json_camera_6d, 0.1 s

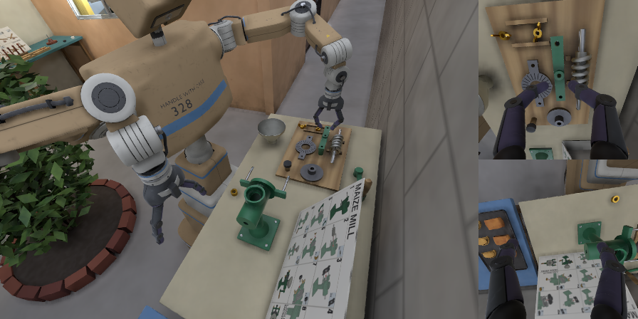R -136 129 539, 14 68 72, 58 -65 50, 126, tips 0 -74 146, 0 74 147. L 369 -142 949, 13 68 72, 89 24 -39, 31, tips 0 24 146, 0 -24 147. Base. Camera 754, -14 -68 -72
{"right": {"position": [-0.136, 0.129, 0.539], "rotation": [-0.805, -0.342, 0.484, 0.575, -0.648, 0.500], "gripper": 0.126, "thumb": [0.000, -0.074, 0.146], "index": [0.000, 0.074, 0.147]}, "left": {"position": [0.369, -0.142, 0.949], "rotation": [0.445, -0.691, 0.570, 0.886, 0.244, -0.395], "gripper": 0.031, "thumb": [0.000, 0.024, 0.146], "index": [0.000, -0.024, 0.147]}, "base": [0.000, 0.000, 0.000]}

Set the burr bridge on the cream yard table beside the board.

{"right": {"position": [-0.137, 0.129, 0.539], "rotation": [-0.805, -0.342, 0.484, 0.575, -0.648, 0.500], "gripper": 0.126, "thumb": [0.000, -0.074, 0.146], "index": [0.000, 0.074, 0.147]}, "left": {"position": [0.370, -0.135, 0.956], "rotation": [0.428, -0.695, 0.577, 0.892, 0.223, -0.393], "gripper": 0.031, "thumb": [0.000, 0.025, 0.147], "index": [0.000, -0.024, 0.147]}, "base": [0.000, 0.000, 0.000]}
